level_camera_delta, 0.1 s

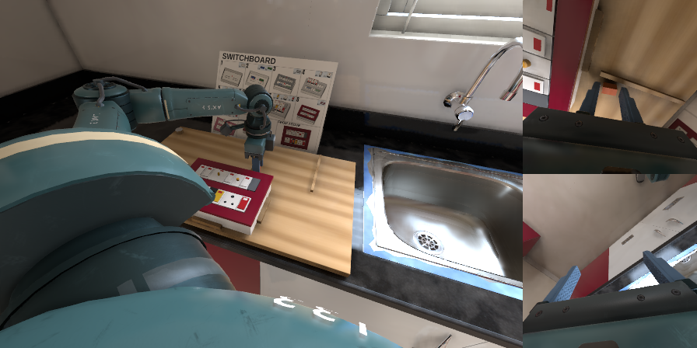R 635 168 -241, 0 100 0, -68 0 74, 110. L -10 426 482, 0 100 0, 21 0 98, 34. Base. Head 47 43. Camera 469, 0 69 73, 100 0 0

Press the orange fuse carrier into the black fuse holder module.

R500500500 L500500500500500500478 B500500500 E499500
